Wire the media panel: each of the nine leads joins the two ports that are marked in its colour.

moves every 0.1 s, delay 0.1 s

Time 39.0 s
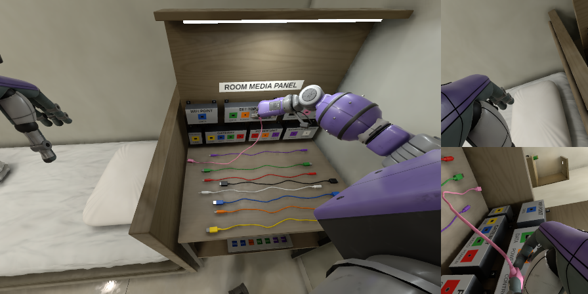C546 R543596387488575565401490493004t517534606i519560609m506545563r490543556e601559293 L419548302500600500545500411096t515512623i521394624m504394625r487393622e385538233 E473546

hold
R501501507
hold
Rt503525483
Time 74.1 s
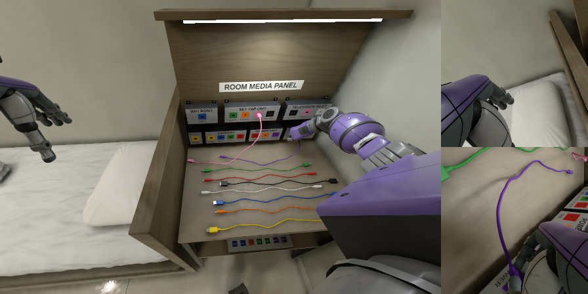C546 R596628393523568570410542489001t518535606i519558608m506545562r490543556e595565295 L419548302500600500545500411096t515512623i521394624m504394625r487393622e385538233 E473546

hold
R500500499t502516490i503484489r500500499
Rt501512493i502488492m500500499r499501499
Rt500509495i501490494
Rt501511494i502488493
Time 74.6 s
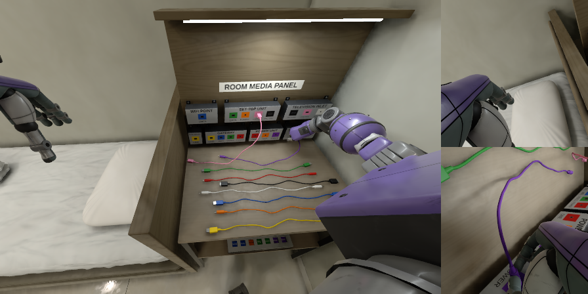C546 R596628392523568570410542489001t517535606i518558608m506545562r489544555e596565294 L419548302500600500545500411096t515512623i521394624m504394625r487393622e385538233 E473546

Rt501510495i502490495
R500499500t501503498i501497498
Rt500499500i500501500
Rt500498500
Rt500497500i500502500
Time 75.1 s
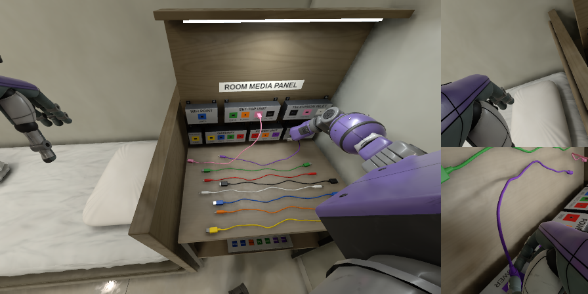C546 R596628392523568570410542489002t517535606i518558608m506545562r489544555e595565294 L419548302500600500545500411096t515512623i521394624m504394625r487393622e385538233 E473546

Rt500497500i500503500
Rt500497500i499504499
Ri499504499m500499502r501499502
Rm500498507r501499505
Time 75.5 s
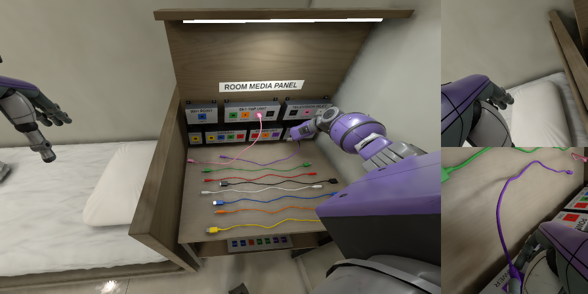C546 R596628392523568570410542489007t517531606i518562608m506545562r489544555e596565294 L419548302500600500545500411096t515512623i521394624m504394625r487393622e385538233 E473546

Ri500501500m500498508
Rm500499507r500499505
R499499500t500497500i500503500m500500506r500499505
R497492494t500495500i499504500
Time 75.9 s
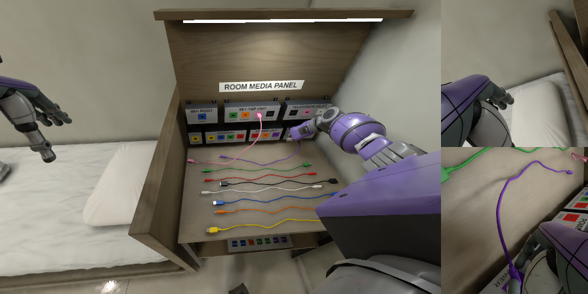C546 R596628392523568570410542489008t517531606i518564608m506543570r490542561e596565294 L419548302500600500545500411096t515512623i521394624m504394625r487393622e385538233 E473546

R494486486499501501500m500501503r500498504
R489485475498504503500e531474477
R484489467497507506500i500501500e533463476
R479494464496509508500
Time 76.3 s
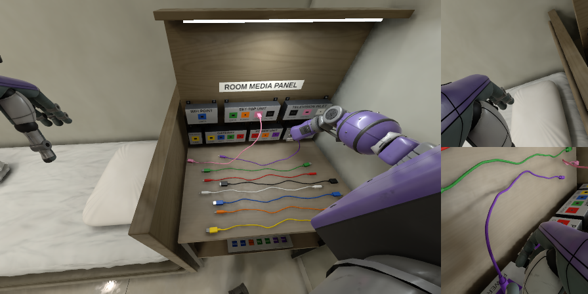C546 R593623385524569568409540492015t517526606i517568608m506544574r490540566e603560289 L419548302500600500545500411096t515512623i521394624m504394625r487393622e385538233 E473546

R478498468495509508500
R477501472495508508500e511473493
R476502473496508508500e509486489
R471503469495510509500e509498483
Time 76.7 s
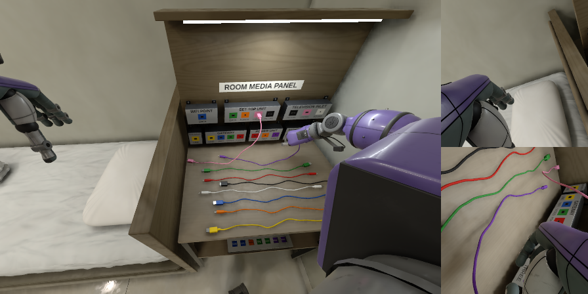C546 R584623373524576560404529502015t517526606i517568608m506544574r490540566e612545283 L419548302500600500545500411096t515512623i521394624m504394625r487393622e385538233 E473546

R466502465494513511500e508503482
R463500466493515513500
R463500470493516513500
R465500474493516513500
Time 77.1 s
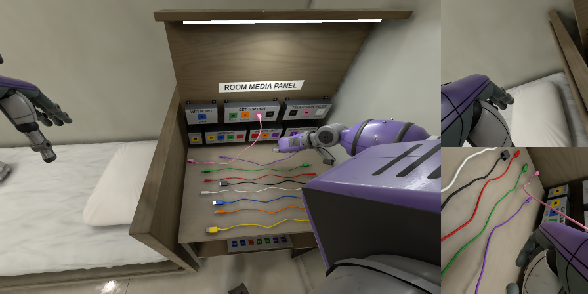C546 R568624358522585548403513520015t517526606i517568608m506544574r490540566e615546275 L419548302500600500545500411096t515512623i521394624m504394625r487393622e385538233 E473546

R466498477493516513500
R467496480493515512500
R467495483493515512500
R466494485493516513500
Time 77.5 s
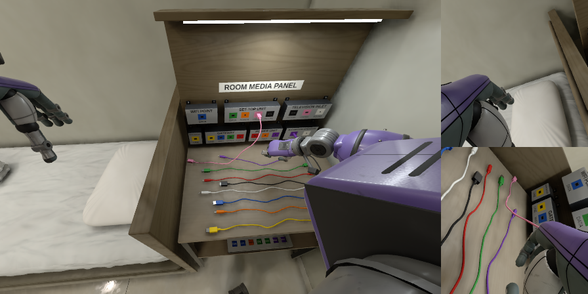C546 R556623349517591537407502538015t517526606i517568608m506544574r490540566e615551272 L419548302500600500545500411096t515512623i521394624m504394625r487393622e385538233 E473546

R466493487493516513500
R467492489493516513500
R468492492494515512500
R468491494494515512500
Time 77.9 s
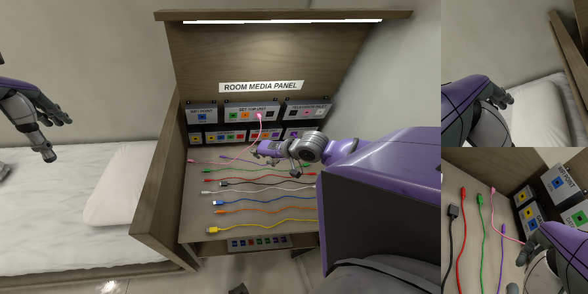C546 R542620344507596525419490558015t517526606i517568608m506544574r490540566e612562268 L419548302500600500545500411096t515512623i521394624m504394625r487393622e385538233 E473546

R467491495494516512500
R467491497495516512500
R466492498495516512500
R467493500495515512500
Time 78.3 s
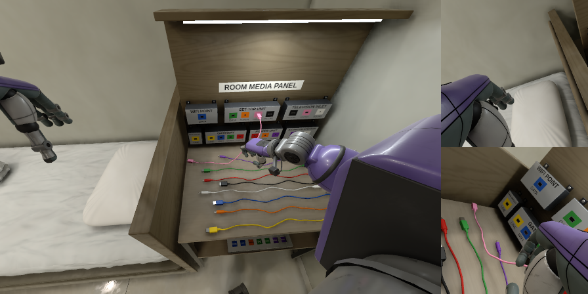C546 R528616342495598518436483575015t517526606i517568608m506544574r490540566e604577267 L419548302500600500545500411096t515512623i521394624m504394625r487393622e385538233 E473546

R465494501494515512500
R464496503495515512500
R463498505495516512500
R461502507495516512500
